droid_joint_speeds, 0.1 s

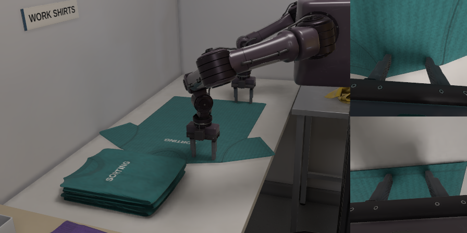R joints 73 77 -101 91 -62 -4 17, 401 -459 16, 0 0 -100, -100 5 0, 63. L joints 79 38 -107 99 -68 -12 57, 432 155 17, 0 0 -100, -100 5 0, 66. Torso joints 762. Base. Camera 57 1403 687, 33 -87 -37, -94 -34 -6

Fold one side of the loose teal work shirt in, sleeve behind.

[0.00, 0.00, 0.00, 0.00, 0.00, 0.00, 0.00, 0.43, 0.00, 0.03, 0.01, 0.00, 0.03, 0.02, -0.04, 0.43, 0.000, 0.000, 0.000, 0.00]
